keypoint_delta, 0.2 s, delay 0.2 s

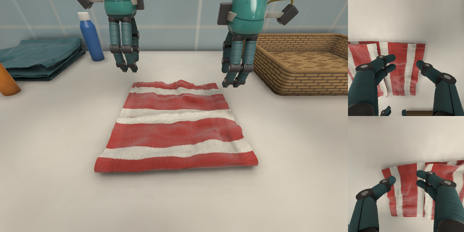R 127 156 323, 1 100 7, -3 7 -100, 44, tips 0 -31 146, 12 30 147, -12 30 147. L -102 139 359, -1 100 0, 4 0 100, 44, tips 0 31 146, 12 -30 146, -12 -30 147. Base. Head 0 42. Camera 245, 0 67 75, 100 0 0

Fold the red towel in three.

R500501501500500495500500504t500500500i500500500m500500500 L500501501500499505500499496t500500500i500500500m500500500 B535500500
